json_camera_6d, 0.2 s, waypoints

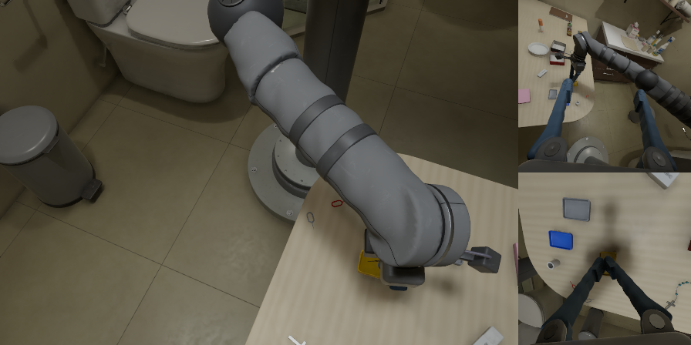R 207 139 625, 20 35 91, -10 94 -34, 0. L 272 -253 435, -63 76 16, -76 -64 8, 124. Camera 662, -3 -50 -86
{"right": {"position": [0.207, 0.139, 0.625], "rotation": [0.974, 0.025, -0.226, -0.102, 0.936, -0.336], "gripper": 0.000}, "left": {"position": [0.272, -0.253, 0.435], "rotation": [-0.165, 0.067, -0.984, -0.760, -0.645, 0.083], "gripper": 0.124}}

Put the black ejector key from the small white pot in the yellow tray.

{"right": {"position": [0.208, 0.144, 0.632], "rotation": [0.974, 0.026, -0.224, -0.103, 0.935, -0.340], "gripper": 0.000}, "left": {"position": [0.272, -0.253, 0.435], "rotation": [-0.165, 0.067, -0.984, -0.759, -0.646, 0.083], "gripper": 0.124}}
